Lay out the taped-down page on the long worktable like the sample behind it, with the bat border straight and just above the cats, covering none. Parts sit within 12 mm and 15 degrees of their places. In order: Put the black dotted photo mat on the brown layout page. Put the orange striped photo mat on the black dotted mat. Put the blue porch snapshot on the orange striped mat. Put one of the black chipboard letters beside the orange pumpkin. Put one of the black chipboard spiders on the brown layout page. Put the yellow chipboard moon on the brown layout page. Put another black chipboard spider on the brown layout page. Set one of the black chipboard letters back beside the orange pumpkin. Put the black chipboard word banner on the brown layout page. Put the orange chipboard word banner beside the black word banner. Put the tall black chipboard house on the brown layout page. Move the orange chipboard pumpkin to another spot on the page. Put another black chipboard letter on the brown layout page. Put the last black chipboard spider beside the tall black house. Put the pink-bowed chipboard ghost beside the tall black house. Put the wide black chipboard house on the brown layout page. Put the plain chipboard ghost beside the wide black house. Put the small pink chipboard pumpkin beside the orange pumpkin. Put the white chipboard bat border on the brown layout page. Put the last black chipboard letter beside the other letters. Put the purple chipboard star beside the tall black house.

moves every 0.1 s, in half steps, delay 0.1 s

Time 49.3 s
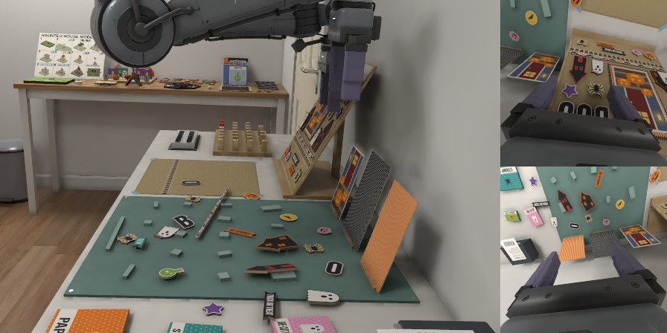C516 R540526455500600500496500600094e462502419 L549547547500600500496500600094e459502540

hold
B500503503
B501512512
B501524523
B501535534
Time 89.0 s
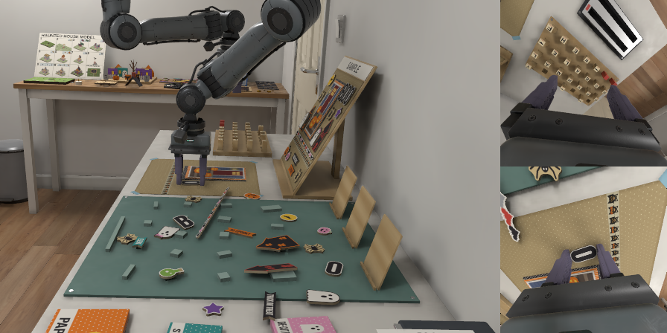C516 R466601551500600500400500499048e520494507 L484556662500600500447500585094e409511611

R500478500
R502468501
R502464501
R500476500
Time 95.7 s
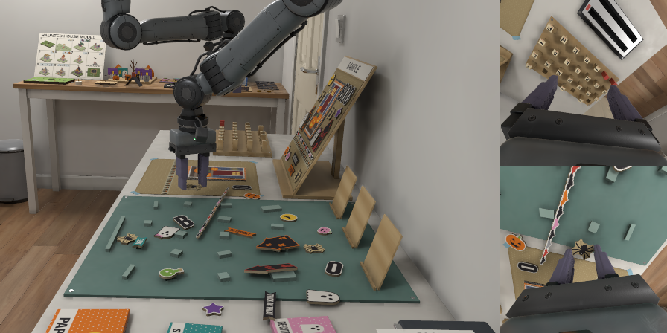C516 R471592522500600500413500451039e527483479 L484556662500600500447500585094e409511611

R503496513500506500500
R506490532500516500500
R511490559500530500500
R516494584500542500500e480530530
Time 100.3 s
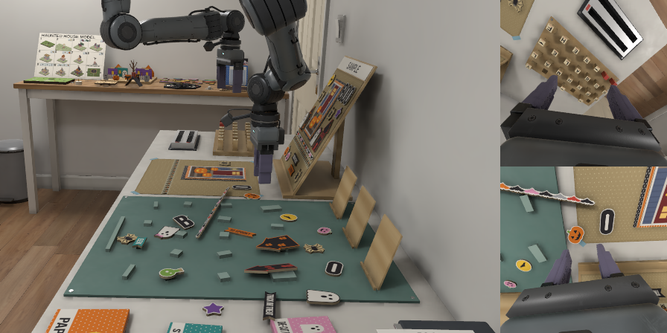C516 R512591532501600500484500599049e509488462 L484556662500600500447500585094e409511611

R540500390500526500500
R539500396500524500500
R534502410500520500500
R525508437500514500500
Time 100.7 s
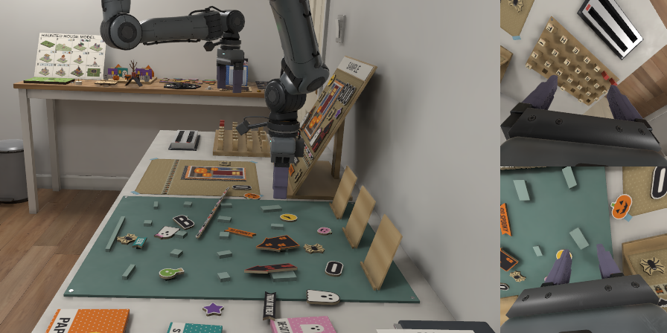C516 R521591508500600500504500600049e510475447 L484556662500600500447500585094e409511611

R515514461500510500500
R505510482
hold
hold
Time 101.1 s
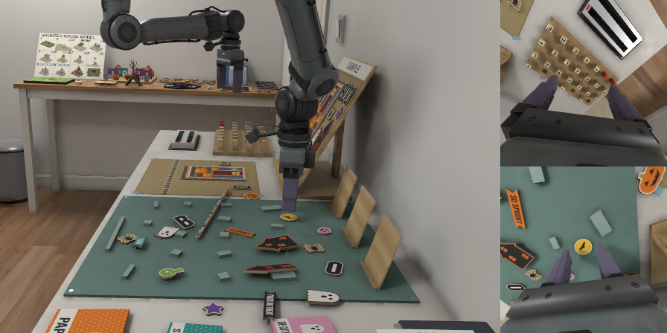C516 R525593498500600500512500599049e510471444 L484556662500600500447500585094e409511611

hold
hold
R501516503
R502532501
R500532500
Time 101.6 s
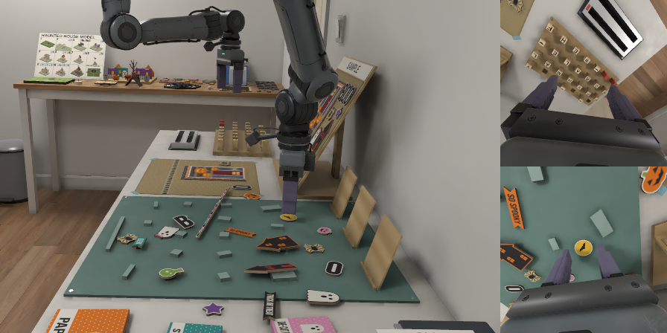C516 R525595498500600500512500599049e509472444 L484556662500600500447500585094e409511611

R500526500
R500516500
R499508502
hold
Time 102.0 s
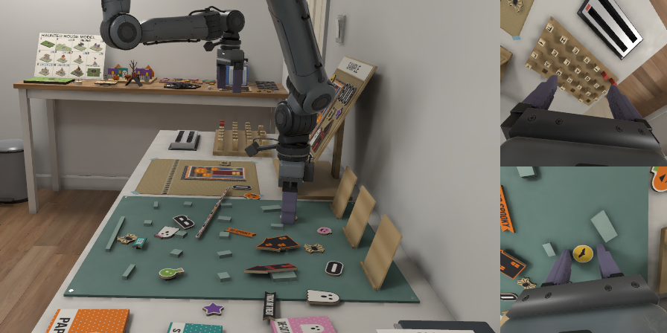C516 R525600498500600500512500599049e508476446 L484556662500600500447500585094e409511611

R501502498500500500482
hold
hold
hold
hold
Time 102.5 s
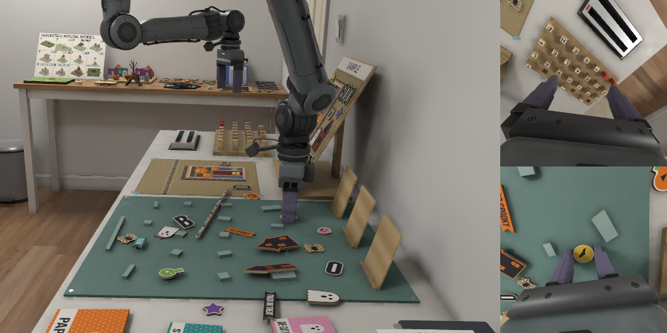C516 R525600498500600500512500599036e508476447 L484556662500600500447500585094e409511611

hold
R499500502
R499490502
R500478500
R501468498
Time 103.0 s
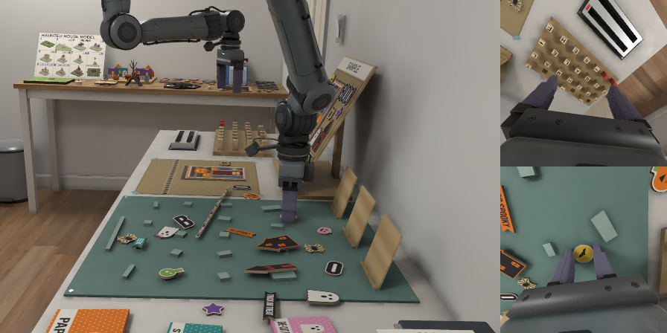C516 R525598498500600500512500599036e508474445 L484556662500600500447500585094e409511611

R500464500
R500476500
hold
hold
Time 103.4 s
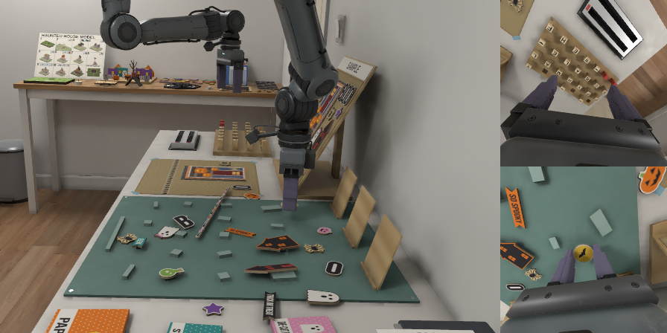C516 R525593498500600500512500599036e509471443 L484556662500600500447500585094e409511611

R495496513500492500500
R491490531500478500500
R486490560499460502500e513520527
R480494584499444502500e517536542
